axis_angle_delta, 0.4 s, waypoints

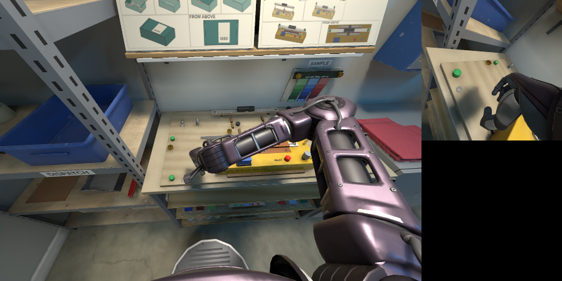R 401 22 90, 0 0 -100, 89 45 0, 16, tips 14 19 91, 15 59 92, 5 37 62, -8 34 56, -17 33 50. Base. Camera 129 -8 547, 66 -4 -75, -7 -100 0

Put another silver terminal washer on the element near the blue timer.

position: -1.3 6.2 -3.1; rotation: -0.04 -0.16 -0.99 1.5; gripper: 1.6; thumb: 0.0 0.0 0.0; middle: 0.0 0.0 -0.1; little: 0.0 0.0 0.0
base: 0.0 0.0 0.0
